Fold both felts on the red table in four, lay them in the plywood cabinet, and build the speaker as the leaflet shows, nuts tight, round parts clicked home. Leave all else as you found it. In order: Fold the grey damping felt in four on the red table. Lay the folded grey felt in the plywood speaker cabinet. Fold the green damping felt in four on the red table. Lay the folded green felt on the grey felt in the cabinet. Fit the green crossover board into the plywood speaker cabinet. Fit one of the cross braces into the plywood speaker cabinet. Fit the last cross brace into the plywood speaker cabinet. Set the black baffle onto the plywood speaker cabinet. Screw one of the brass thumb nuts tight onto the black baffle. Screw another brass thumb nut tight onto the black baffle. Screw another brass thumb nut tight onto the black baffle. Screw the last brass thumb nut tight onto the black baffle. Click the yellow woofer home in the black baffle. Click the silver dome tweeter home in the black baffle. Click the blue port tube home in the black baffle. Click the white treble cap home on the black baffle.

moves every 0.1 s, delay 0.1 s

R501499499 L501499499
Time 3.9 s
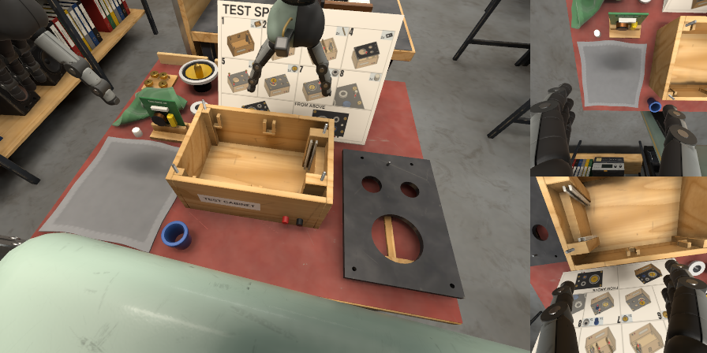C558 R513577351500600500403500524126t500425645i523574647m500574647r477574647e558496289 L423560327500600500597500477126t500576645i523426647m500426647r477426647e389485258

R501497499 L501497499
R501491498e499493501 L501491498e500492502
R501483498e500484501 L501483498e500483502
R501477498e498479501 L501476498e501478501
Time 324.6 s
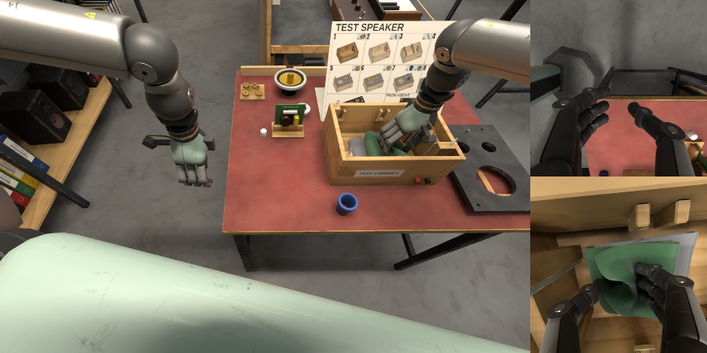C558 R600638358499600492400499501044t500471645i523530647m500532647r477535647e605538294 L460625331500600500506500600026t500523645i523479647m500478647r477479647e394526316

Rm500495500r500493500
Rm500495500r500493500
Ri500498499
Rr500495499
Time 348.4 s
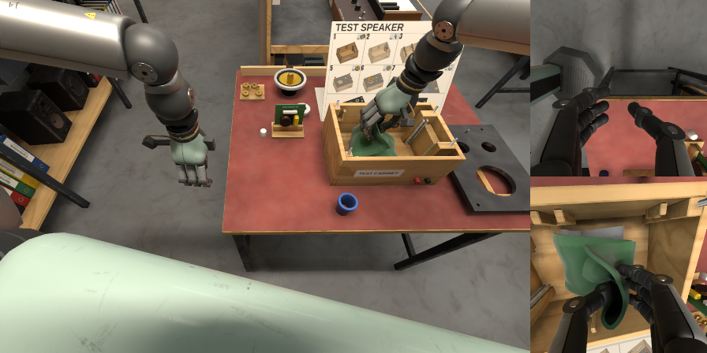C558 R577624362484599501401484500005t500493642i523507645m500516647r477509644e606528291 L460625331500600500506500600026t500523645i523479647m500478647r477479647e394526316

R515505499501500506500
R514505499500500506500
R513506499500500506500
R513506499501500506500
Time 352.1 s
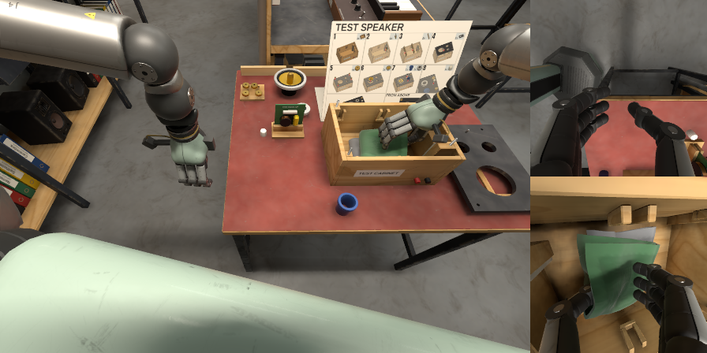C558 R594633360465594502406465500043t500469645i523529646m500529647r477529647e616538285 L460625330500600500506500600026t500523645i523479647m500478647r477479647e394526316

hold
R500499499500500498500
R500499498500500498500e497503503
R500499498500500497500e496504504
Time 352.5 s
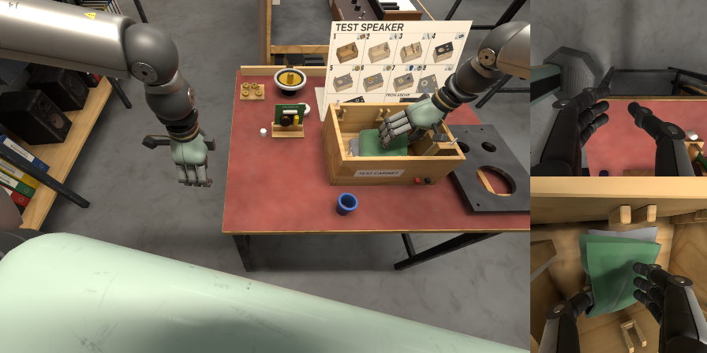C558 R595633360468595502405468500043t500469645i523529646m500529647r477529647e616537285 L460625330500600500506500600026t500523645i523479647m500478647r477479647e394526316

hold
R500498499500500499500
R500499499
hold
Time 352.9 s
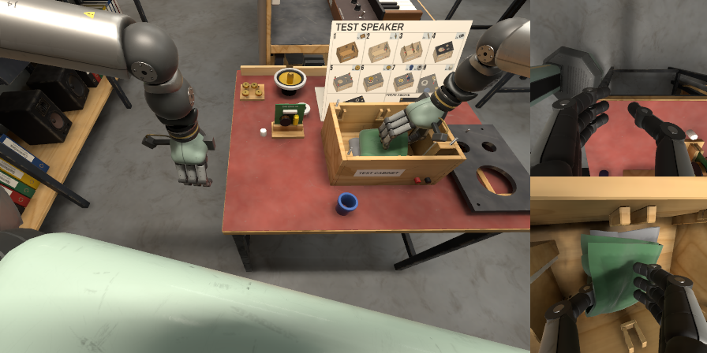C558 R595632360470596502404470500043t500469645i523529646m500530647r477529647e616537285 L460625330500600500506500600026t500523645i523479647m500478647r477479647e394526316

hold
R501498499500500498500
R502498499500500496500
R503497499500500495500
R505496498500500494500
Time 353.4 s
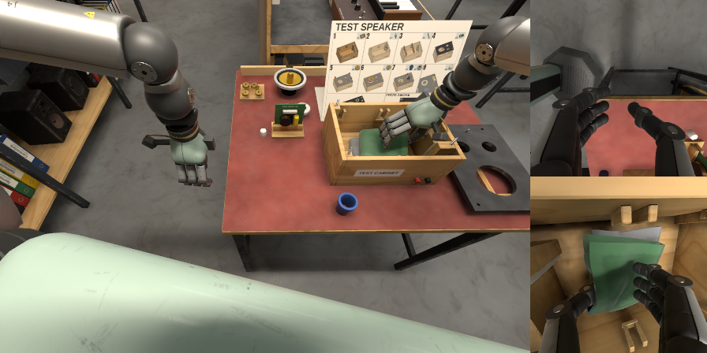C558 R595632360473596502404473500043t500469645i523529646m500530647r477529647e615536286 L460625330500600500506500600026t500523645i523479647m500478647r477479647e394526316

R506494498500500493500
R505494499500500493500
R505495499500500494500
R505494499499500495500
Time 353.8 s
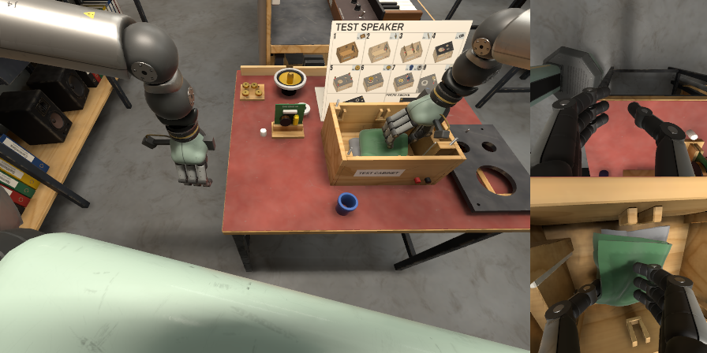C558 R598631360483598502402483500043t500469645i523529646m500530647r477529647e614534286 L460625330500600500506500600026t500523645i523479647m500478647r477479647e394526316

R505493499499500496500e495501504
R505492499500500496500e497502503
R505492498500500496500
R504490499500500497500
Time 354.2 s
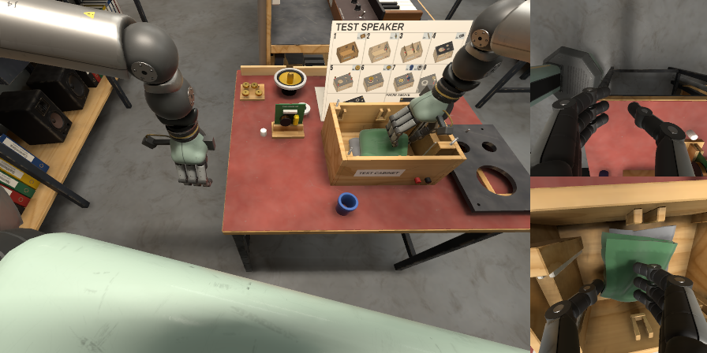C558 R600628360490599501401490500043t500469645i523529646m500530647r477529647e612533287 L460625330500600500507500600026t500523645i523479647m500478647r477479647e394526316

R504488499500500498500
R504485499
R504481498
R503479498
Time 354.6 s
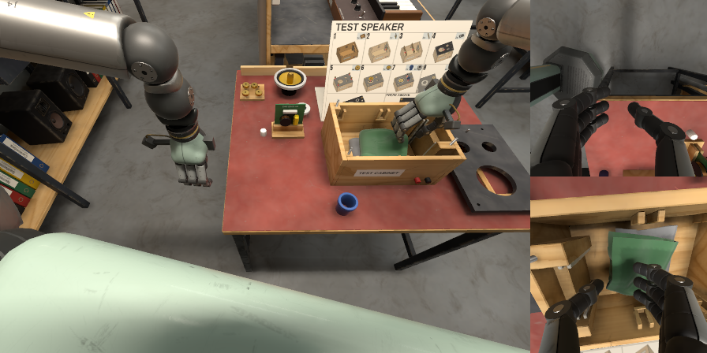C558 R602623360493600501400493500043t500469645i523529646m500530647r477529647e612530287 L460625330500600500507500600026t500523645i523479647m500478647r477479647e394526316

R502481498
R501485499
hold
R500497499
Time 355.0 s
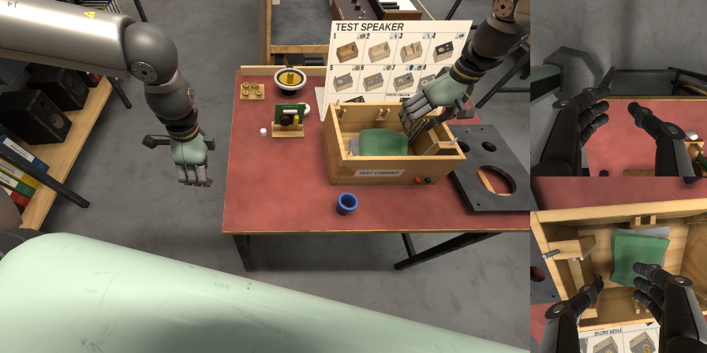C558 R604615360493600501400493500043t500469645i523529646m500530647r477529647e611526286 L460625331500600500506500600026t500523645i523479647m500478647r477479647e394526316

hold
hold
hold
R500495499e496496503 L500494499e501494501
R500486499e496488503 L500486499e501486500
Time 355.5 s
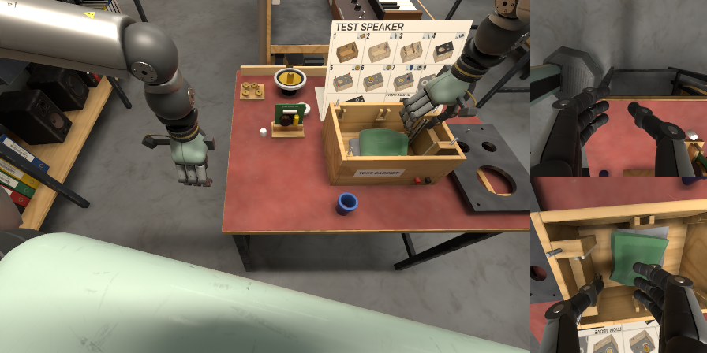C558 R604615360493600501400493500043t500469645i523529646m500530647r477529647e611526286 L460625330500600500506500600026t500523645i523479647m500478647r477479647e394526316

R499478499e496483503 L500479499e500481500
R500476498e497481503 L499477498e500480500
R500478498e497481503 L500477499e500480500
R500481498e497483503 L500480499e501482501
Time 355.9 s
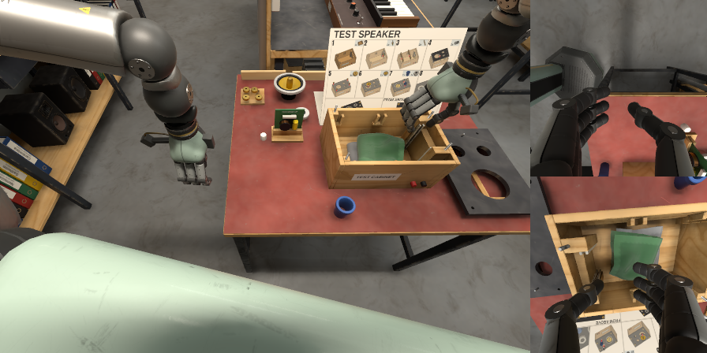C558 R603613360493600501400493500043t500469645i523529646m500530647r477529647e611525286 L460624330500600500507500600026t500523645i523479647m500478647r477479647e394524316

R500484498e497485504 L500483499e501483502
R500483499e497484504 L500483499e502482502
R500486499e498485504 L500486499e502483503
Le502491503
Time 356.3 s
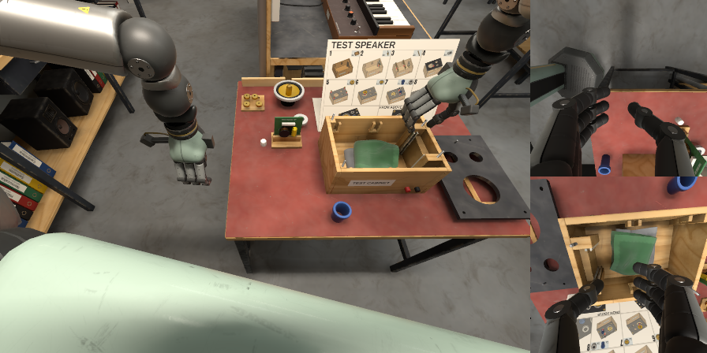C558 R604613360493600501400493500043t500469645i523529646m500530647r477529647e611525285 L460624330500600500507500600026t500523645i523479647m500478647r477479647e394524315

L500499499
R500499499
hold
hold
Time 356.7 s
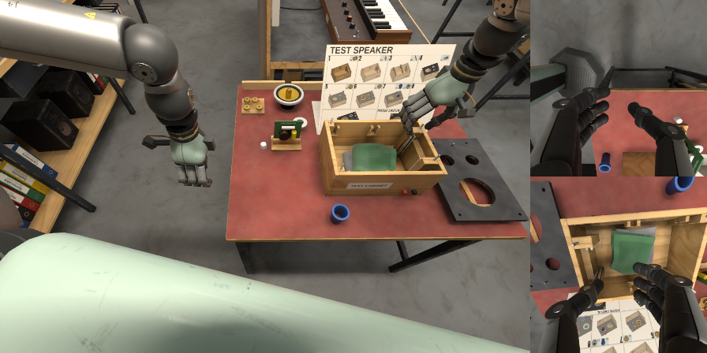C558 R604615360493600501400493500043t500469645i523529646m500530647r477529647e611526286 L460625330500600500506500600026t500523645i523479647m500478647r477479647e394525316

B500500502
B500500513
B500500530
B500500545
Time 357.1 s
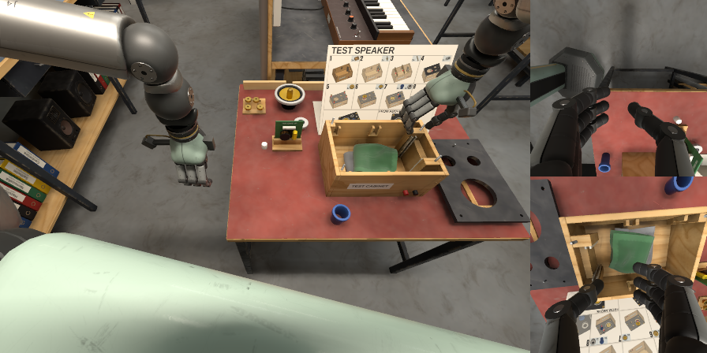C558 R603615360492600501400492500043t500469645i523529646m500530647r477529647e611525286 L460625330500600500507500600026t500523645i523479647m500478647r477479647e394525316

B500500552
B500500549
B500500535
B500500516
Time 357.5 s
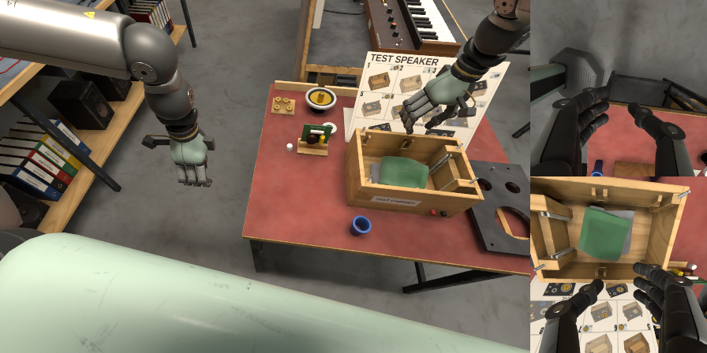C558 R604615360493600501400493500043t500469645i523529646m500530647r477529647e611525285 L460625330500600500506500600026t500523645i523479647m500478647r477479647e395525316

hold
R503500498500500500500
hold
hold
